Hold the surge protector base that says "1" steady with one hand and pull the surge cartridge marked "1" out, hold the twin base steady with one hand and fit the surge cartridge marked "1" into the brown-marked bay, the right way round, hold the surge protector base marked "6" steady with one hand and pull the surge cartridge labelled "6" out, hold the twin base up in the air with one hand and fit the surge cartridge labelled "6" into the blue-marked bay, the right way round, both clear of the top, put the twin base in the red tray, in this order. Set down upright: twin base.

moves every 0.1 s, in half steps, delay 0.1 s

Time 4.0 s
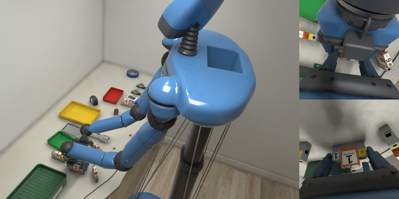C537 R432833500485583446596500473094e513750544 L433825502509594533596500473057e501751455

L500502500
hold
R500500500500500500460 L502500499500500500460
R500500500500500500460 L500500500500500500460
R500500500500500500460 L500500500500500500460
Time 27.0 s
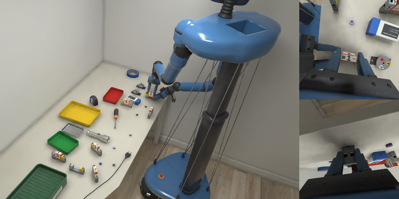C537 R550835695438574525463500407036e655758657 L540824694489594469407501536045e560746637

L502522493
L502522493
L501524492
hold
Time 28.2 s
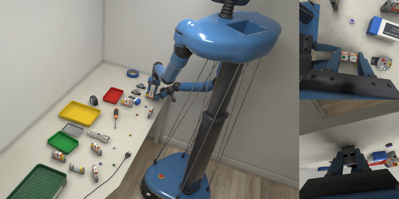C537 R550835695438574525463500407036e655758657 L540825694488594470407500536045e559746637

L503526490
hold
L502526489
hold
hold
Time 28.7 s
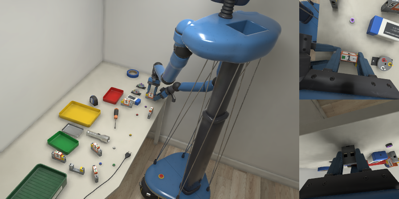C537 R550835695438574525463500407036e655758657 L540826694488595470407500536045e559746637

hold
R500500500 L502514493
R500502500 L500508497
L500502500
R502504499 L498496501
hold
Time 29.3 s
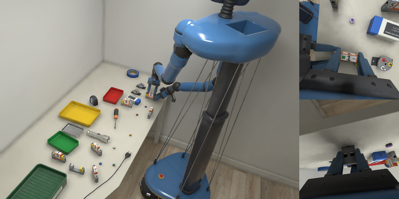C537 R550835695438574525463500407036e655758657 L540826694488595470407500536045e560746637

L500494503
hold
L501496502
R502506499499498498517 L501496502499500498512
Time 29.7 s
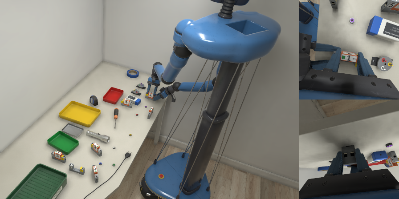C537 R550835695438574525463500407036e655758657 L540826694488594469407500536045e559746637

hold
hold
hold
R502504499
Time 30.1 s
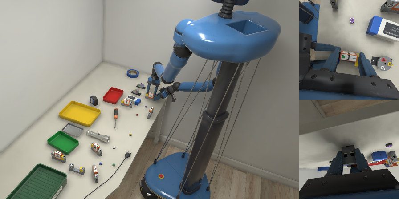C537 R550835695438574525463500407036e655757657 L540825695489594469407501536057e559745638

hold
L499502498500500500500
hold
hold
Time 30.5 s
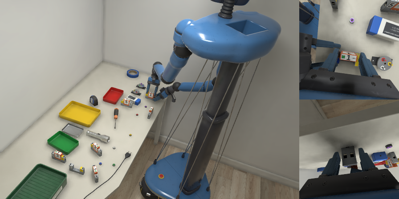C537 R550835695438575524463500407053e655758657 L540825695489594469407501536057e559746638

R504494499 L502496499
R509488496 L502490499
R517480492 L502482499
R523472490 L499476498
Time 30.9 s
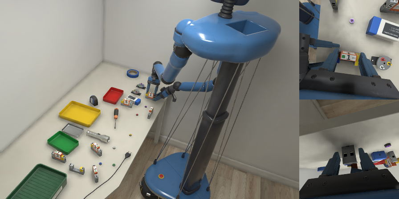C537 R552833694438575524463500407053e658757656 L540823695489594469407501536057e559746637

R526466491 L499472498502502499500
R527464492500502500540 L497468500503506498500
R523464498498502494540 L492468499506518495500
R518466504496502488540 L485470496512534493500
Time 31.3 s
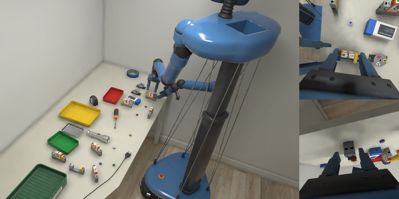C537 R558825692440576524463500407053e665757653 L539816694489596473410502543057e560748633

R511468514492504483540 L476472495521552492500
R506470521490504477529 L471472495526566491500
R502468523489504476500 L470470493528572494500
R505470524489506476500 L469468496529574498500
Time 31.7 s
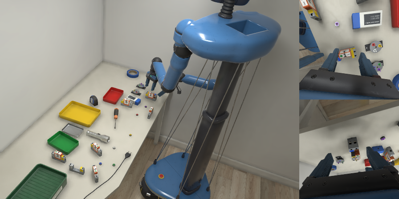C537 R560818696453586520460499408093e661757654 L533810693488599497439495579057e560754618

R506472521492506476500 L472470496526570505500
R504474519492504479500 L475474496524562509500
R504480515494502485500 L483480498519546508500
R503488510497502490500 L489488498512528506500
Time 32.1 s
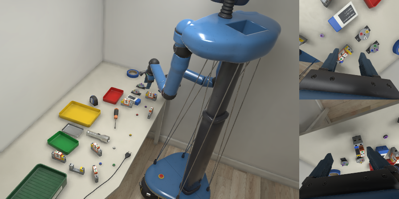C537 R561812700467593516457500410094e653758658 L528804693488597521481477595057e562757606

R501494504 L494494499505512504500
hold
L500500500500500500500
hold
B500501500
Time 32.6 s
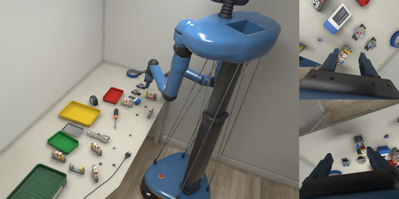C537 R561811701469594516457501410094e652758658 L527803693487596524487475596057e563757604

R500500500 B498504503
B495510510
B492517517
B489524522
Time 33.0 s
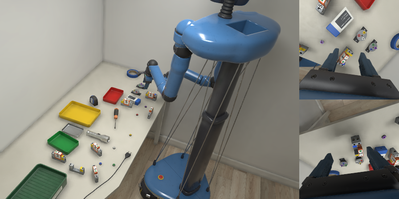C537 R557812696468594514459500409094e648758655 L523803686486596523484475595057e561757599

B486530528
B484535533
B482538537
B480540539
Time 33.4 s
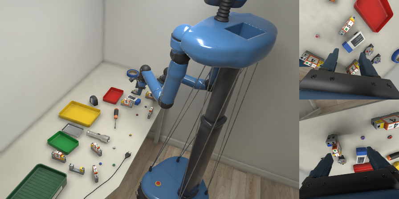C537 R540812673467594511469501405094e636758643 L507803660485596522474475593057e554757578

B479542541
B479543542
B479542541
B480540539
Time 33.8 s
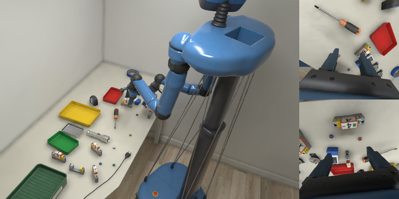C537 R523811643466594507481501402094e622758625 L492803626482596520463475589057e550757550

B482537536
B484533532
B487527527
B490521522
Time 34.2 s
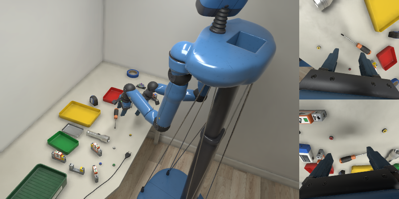C537 R513811618466594504491501400094e613758610 L484803598480596518454474585057e549757529

B493516515
B496509508
R501500504499500498500 B499504504
B500507508
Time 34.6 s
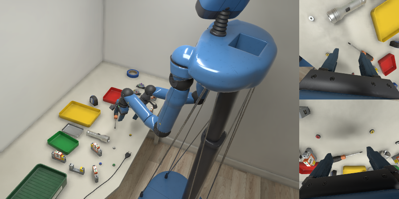C537 R510811610466594503494501400094e610758605 L482803589479596518451474583057e549757522

B500517515
B499527523
B498535531
B498541538
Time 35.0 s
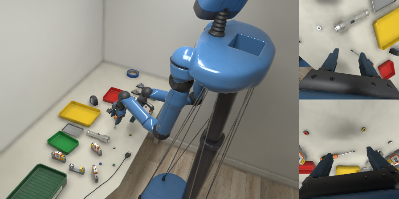C537 R501812596466594500501500400094e601758596 L474803573478596515445475580057e545757509

B497547543
B497550546
B497551547
B497551548
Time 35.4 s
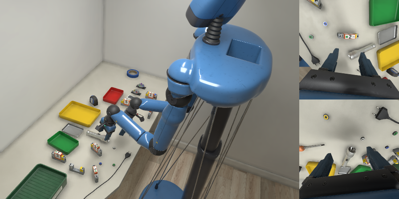C537 R486811560467594495515501401094e584758576 L462803534476596513435475571057e542757481

B496550547
B497547544
B498542539
B498535533
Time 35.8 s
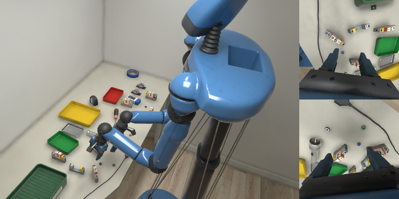C537 R476811525468594491528501404094e572758555 L456803495475596510426474562057e542757455

B498527525
B499519517
B500509509
hold
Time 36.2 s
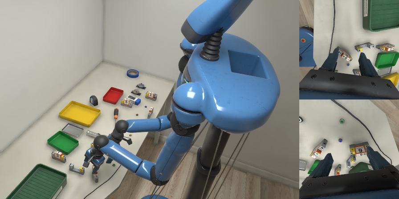C537 R474811510468594489534501406094e567758545 L456803479474596508422474557057e544757444

hold
hold
hold
hold
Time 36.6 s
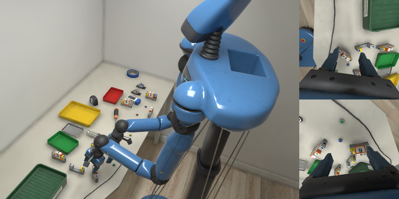C537 R474811511468594489534500406094e567758545 L456803481474596508422475558057e544757444

hold
hold
hold
hold
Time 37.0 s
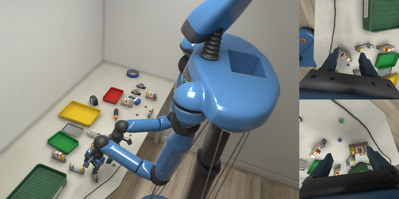C537 R474811510468594489534501406094e567758545 L456803480474596508422475558057e544757444

R498500497500500503500 L500502503499506496500
R494502492498500507500 L500506507500512490500
R490508483495500514500 L505514516501522482500
R485514474493500520500 L509520526501534472500
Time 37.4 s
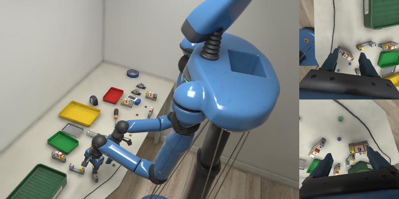C537 R472812509463592487534501406094e568758546 L456805482483598510427481565057e539756446

R480522467489498526500 L517526540501544462500
R478526464487498530500 L522530549503550458500
R480524467489500528500 L523528548505548461500
R484522469489500526500 L521520542506540465500
